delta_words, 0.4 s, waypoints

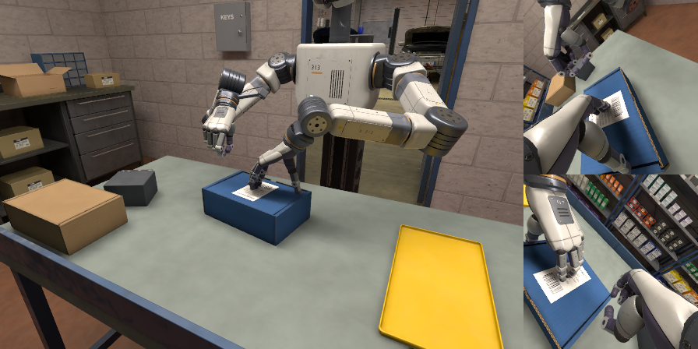R -108 290 809, -3 100 -5, -27 -5 -96, 7, tips 17 31 106, 18 63 107, 7 43 74, -10 40 66, -22 39 59. L 37 349 726, 4 100 -2, 88 -4 -46, 96, tips 15 12 123, 21 -106 124, 4 -107 125, -13 -107 122, -28 -104 102. Base. Camera 450, 0 40 92, 100 1 0

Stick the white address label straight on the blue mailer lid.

R left 74 down 1 away 24 tipaway 3 ccw 3 tipright 2 open 1t500500499i500500500m500501500r500500499l500500500 L right 21 down 8 away 28 tipright 1t500500499i500500500m500500500l500500500 B500500500
